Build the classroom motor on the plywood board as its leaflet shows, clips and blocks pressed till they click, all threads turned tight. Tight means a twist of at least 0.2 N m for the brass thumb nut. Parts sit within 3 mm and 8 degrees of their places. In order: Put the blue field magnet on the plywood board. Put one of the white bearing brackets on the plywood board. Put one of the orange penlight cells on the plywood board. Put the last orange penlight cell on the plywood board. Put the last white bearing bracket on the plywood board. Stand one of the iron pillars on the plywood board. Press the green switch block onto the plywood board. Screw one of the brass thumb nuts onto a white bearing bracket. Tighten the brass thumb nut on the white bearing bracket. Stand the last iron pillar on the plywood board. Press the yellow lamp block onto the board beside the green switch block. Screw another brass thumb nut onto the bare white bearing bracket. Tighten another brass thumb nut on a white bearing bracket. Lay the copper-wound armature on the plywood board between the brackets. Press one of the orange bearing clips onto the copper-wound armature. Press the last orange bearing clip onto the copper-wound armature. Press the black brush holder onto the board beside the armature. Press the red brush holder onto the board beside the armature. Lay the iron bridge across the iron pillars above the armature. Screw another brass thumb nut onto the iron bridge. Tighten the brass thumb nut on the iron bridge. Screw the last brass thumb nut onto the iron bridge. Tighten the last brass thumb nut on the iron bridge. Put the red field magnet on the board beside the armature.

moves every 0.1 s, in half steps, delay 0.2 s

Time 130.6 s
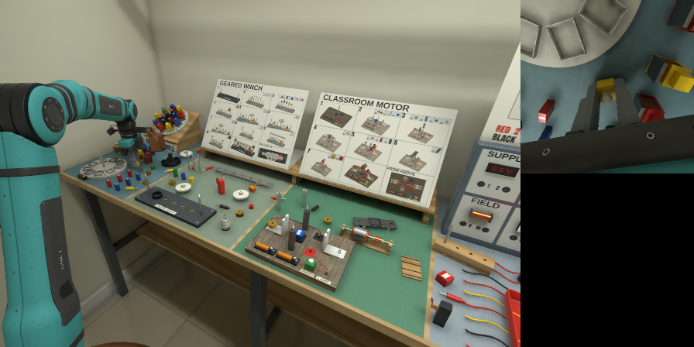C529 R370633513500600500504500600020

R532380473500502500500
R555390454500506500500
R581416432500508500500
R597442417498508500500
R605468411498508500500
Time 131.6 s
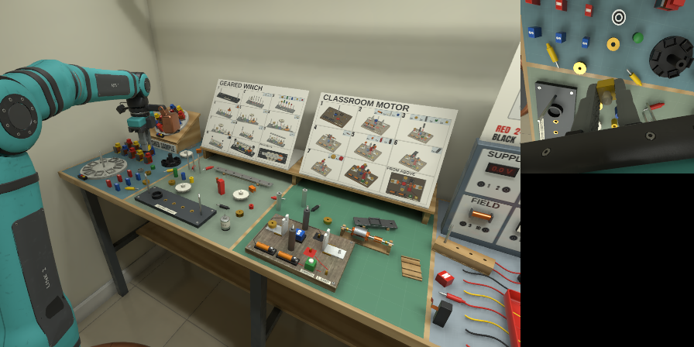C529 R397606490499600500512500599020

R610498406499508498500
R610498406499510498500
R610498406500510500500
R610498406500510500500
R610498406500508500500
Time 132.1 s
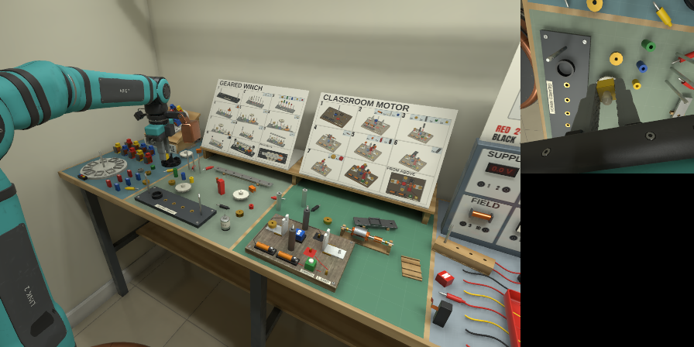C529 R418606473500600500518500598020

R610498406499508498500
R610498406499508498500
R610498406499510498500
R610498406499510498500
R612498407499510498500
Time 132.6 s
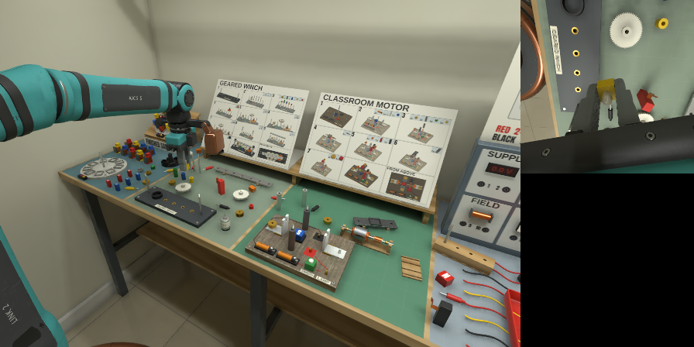C529 R442606452499600500524500597020

R612498407499508498500
R610498406499508498500
R610498406499508498500
R610498406499510498500
R610498406500510498500
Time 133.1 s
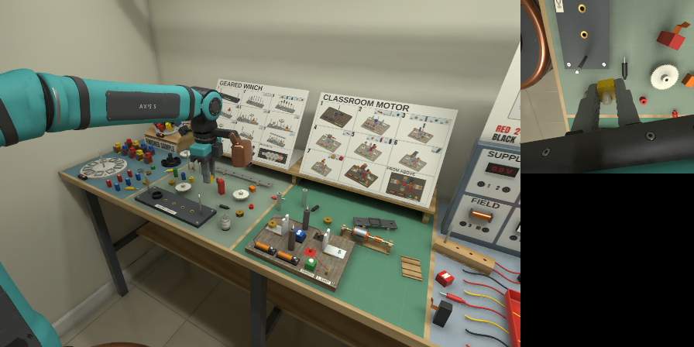C529 R463606434499600500530500595020

R610498406500510498500
R610498406499508498500
R610498406499508498500
R612498407498508500500
R613496405498510500500
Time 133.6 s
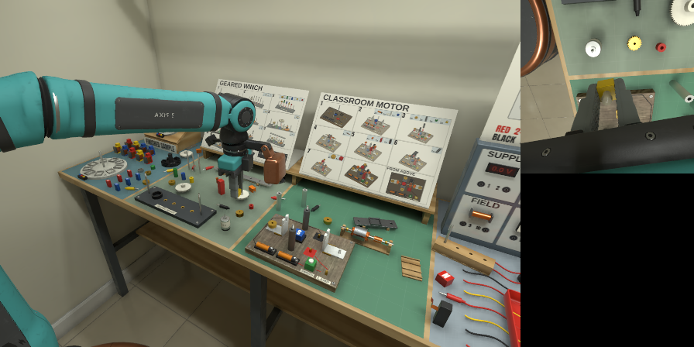C529 R487606413500600501537500593020

R612496407498510500500
R610498406499510498500
R610498406499508498500
R610498406499508498500
R610504406499508498500
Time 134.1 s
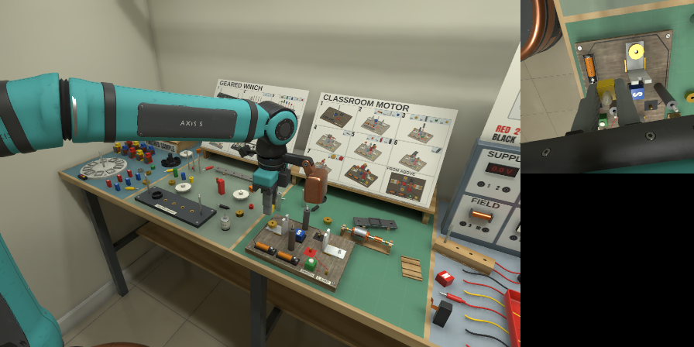C529 R508606396499600500542500591020

R610512406499510498500
R605530411499510498500
R597548417498508500500
R578568435498506500500
R557580453
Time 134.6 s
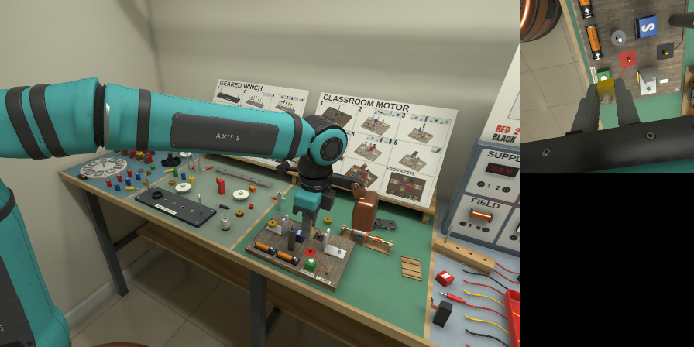C529 R532609376500600500549500587020

R534580471
R517570484500502498500
R506546493
hold
hold
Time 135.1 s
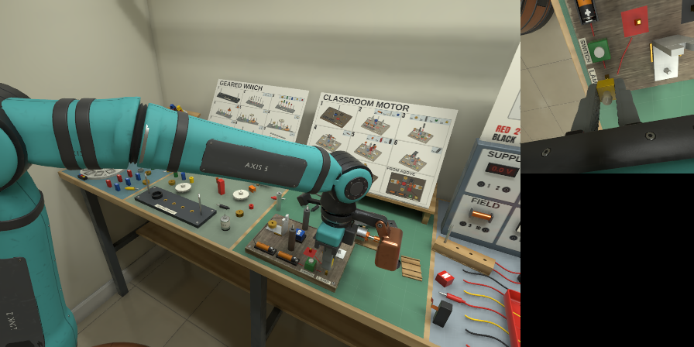C529 R542624367500600500551500586020

hold
hold
R499498498
hold
R497498497
R496498499
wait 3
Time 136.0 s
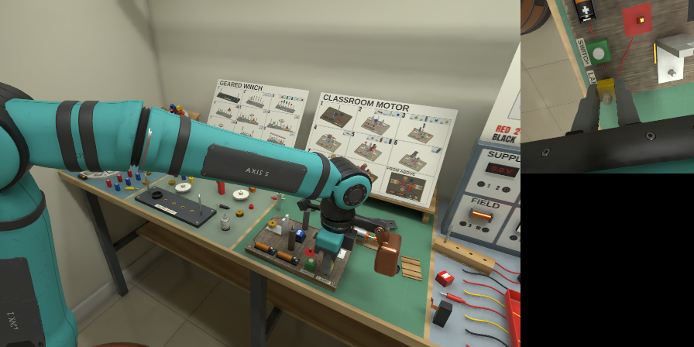C529 R542626367500600500551500586020

R498500500
R498504500
R498512500
R498518500
R498522500
R498524500
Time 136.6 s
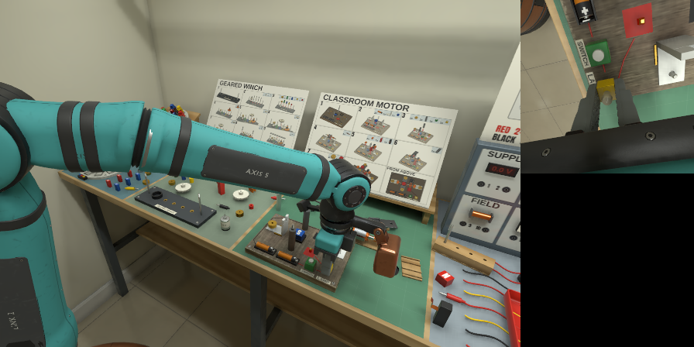C529 R542627367500600500551500586020

R498522500
R498520500
R498520500
R498522500
R498524500
hold
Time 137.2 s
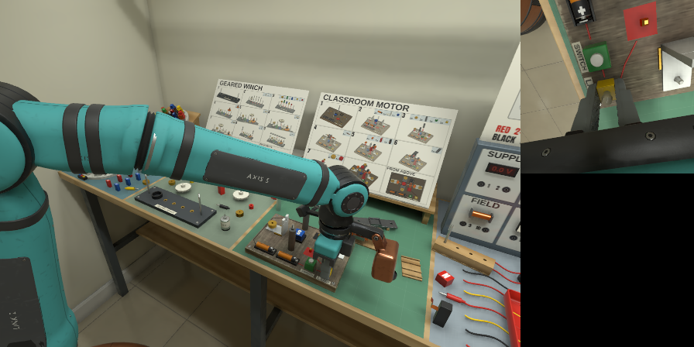C529 R542631368500600500551500586020

hold
R498506500
R498494500
R498490500
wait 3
R498490500500500500510
R498490500500500500508
hold
hold
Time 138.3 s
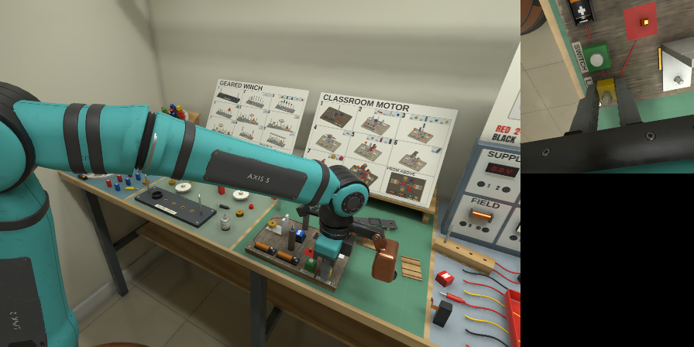C529 R542631368500600500551500586029

R499498498
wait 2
R498468500500500500511
R499438504500496500500
R502410523500482498500
R509406546500462498500
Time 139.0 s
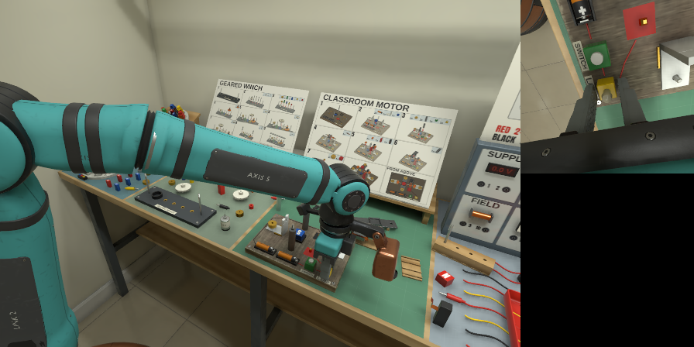C529 R542629368500600500551501586028

R516422576500436500500
R521444596500416500500
R522470611500406500500
R524484617502402500500
R524492619502400500500
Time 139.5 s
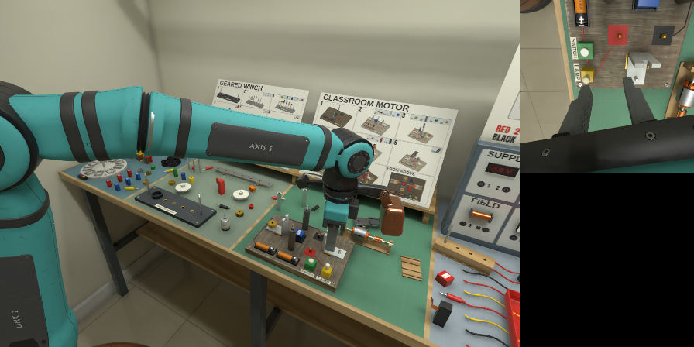C529 R544613378500600499523501597039

R523498621502400500500
R523502621502400500500
R524508619502400500500
R522526609502404500500
R518546593502412500500
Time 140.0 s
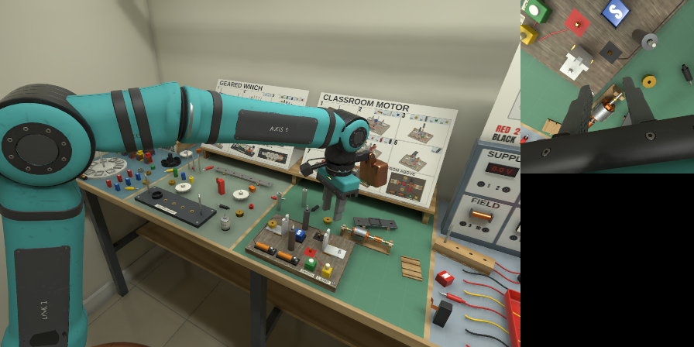C529 R550612403500600499454501589039

R512558565502438500500
R507560539
R502542517
R499522506500498498500
hold
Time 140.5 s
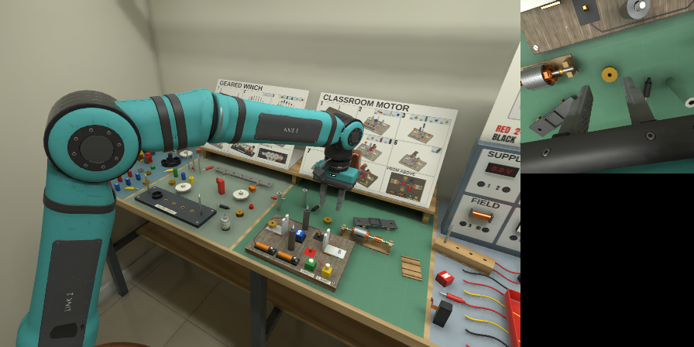C529 R554620420500600500415500552039

hold
hold
R498520500
R498540500
R498552500
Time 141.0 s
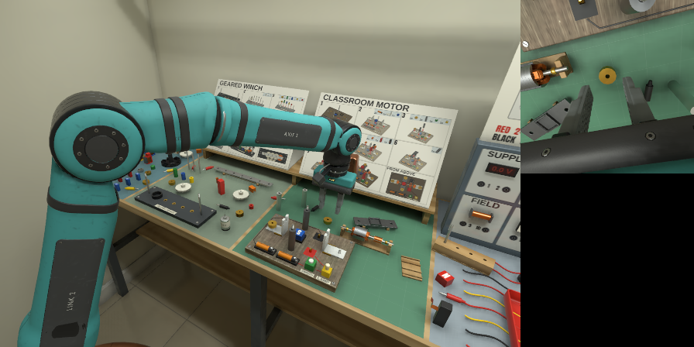C529 R554624421500600500414500551039

R500548500
R498538500
R498530500
R498518500
R498508500
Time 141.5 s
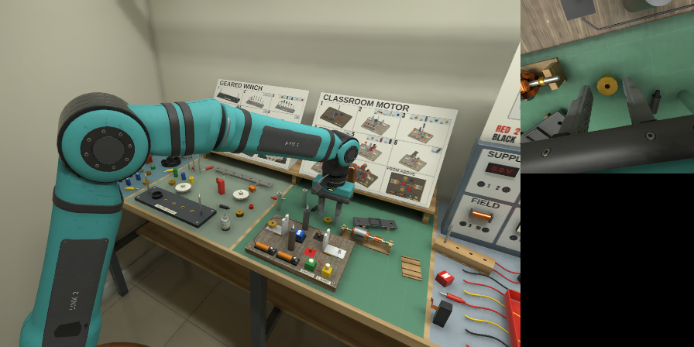C529 R554633421500600500414500551039

hold
hold
hold
R499496498500500500462
hold
hold
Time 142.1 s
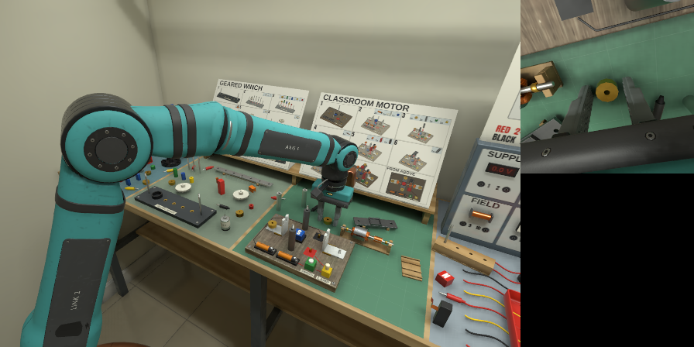C529 R554635421500600500414500551039

hold
R498492500
R498470500
R498440500
R498406493
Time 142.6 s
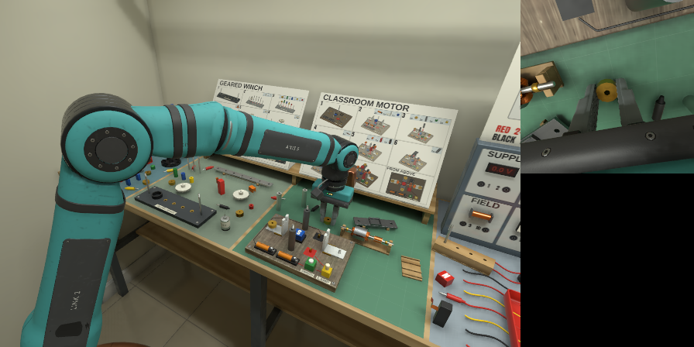C529 R554635421500600500414500551023

R498388485500494500500
R496398474500470500500
R497420464500442500500
R497446456500420500500
R499464448500410500500
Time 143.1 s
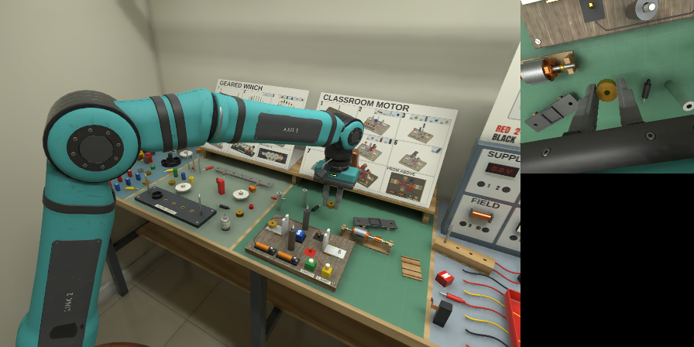C529 R554617419500600500410500544023

R498474444500406500500
R499480440500406500500
R497488439500404502500
R499492438500404502500
R497496439500404500500
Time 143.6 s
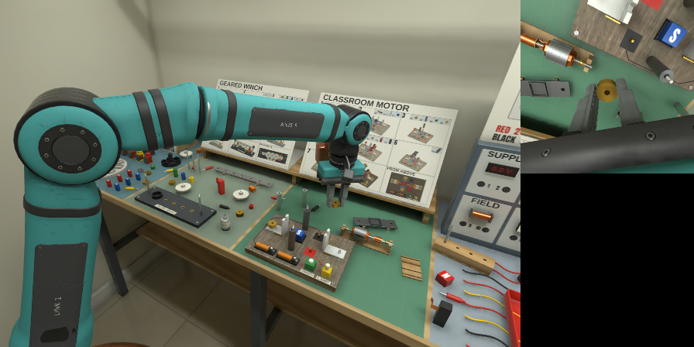C529 R554611410501600500401501487023

R497498437500406500500
R497504439498406500500
R499510440498404500500
R498516442498404500500
R497524446500406500500
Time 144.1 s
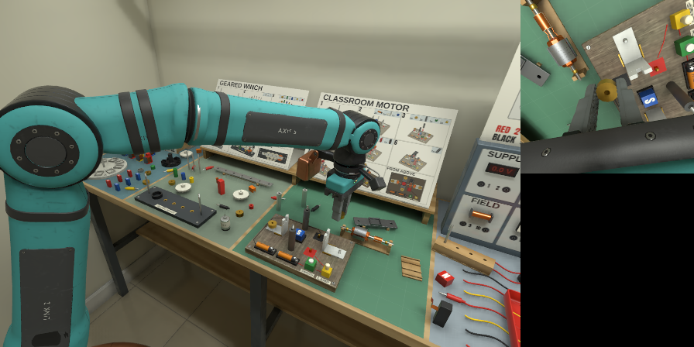C529 R554611397500600501431500427023

R498534452500412500500
R498546458500424500500
R497554470500448500500
R499554481
R499540489
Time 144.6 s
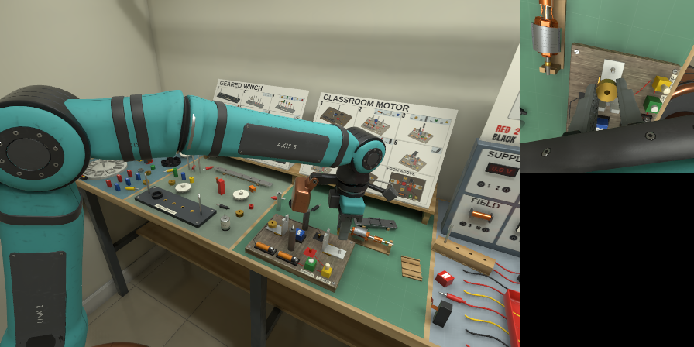C529 R554618386500600501494500400023

hold
hold
hold
hold
hold
hold
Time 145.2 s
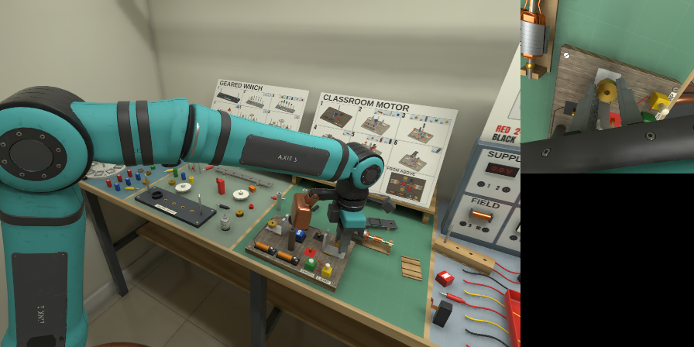C529 R554625384500600500501500400023

R498496500
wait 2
R496498501
R496502501
R496510501
R498516500
R499518498
R499514498
R499508498
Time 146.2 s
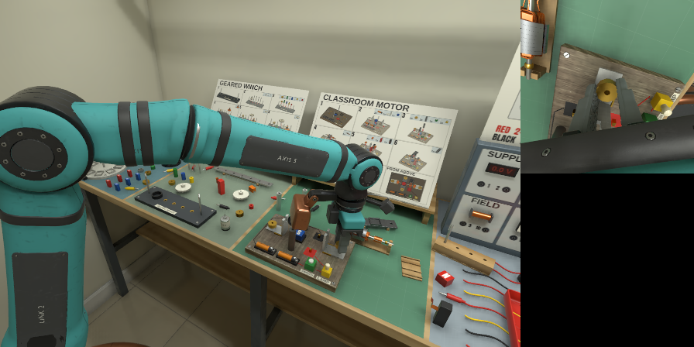C529 R554627385500600500501500400023

R498504500
hold
hold
R498498500500546500500
R498498500500592500500
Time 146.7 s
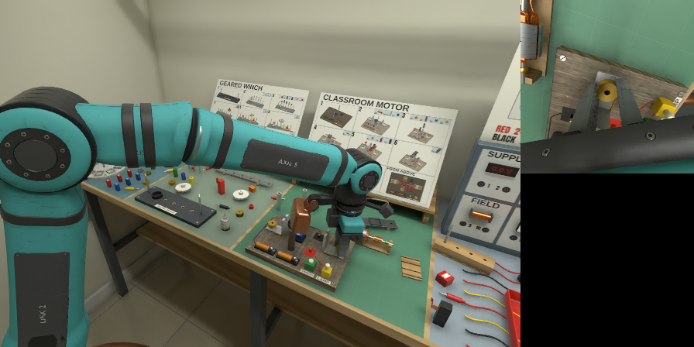C529 R554629384499600500501500400023

R498498500500630500500
R498498500500642500500
R498498500500644500500
R498498500500644500500
R498498500500646500500
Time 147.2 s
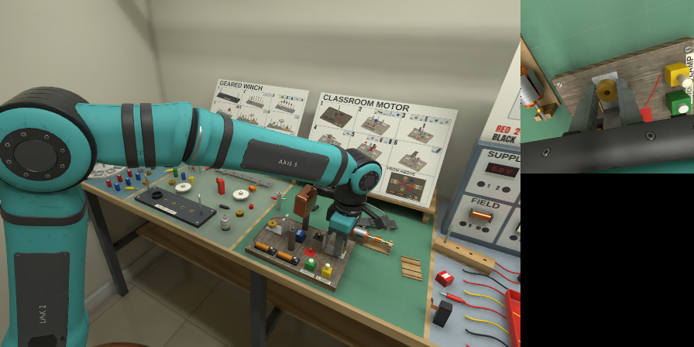C529 R554629384499600500444500417023

R498498500500646500500
R498498500500646500500
R498498500500646500500
R498498500500646500500
R498498500500646500500
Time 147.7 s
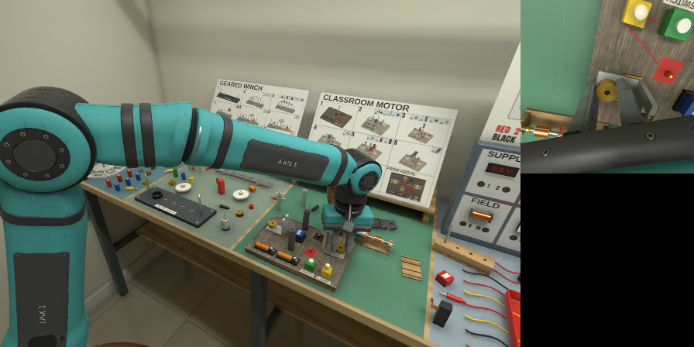C529 R554629384500600500401500517023

R498498500500646500500
R496498499500646500500
R496498499500646500500
R496498499500646500500
R496498499500646502500
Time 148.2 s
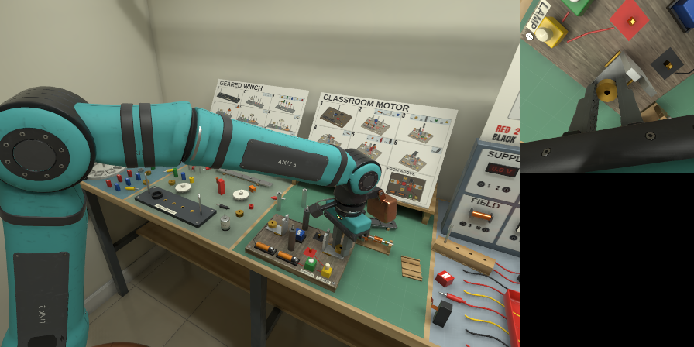C529 R554629384500600500465500594023

R496498499500646502500
R496498501500646500500
R496498501500646500500
R496498501500646500500
R498498501502644500500
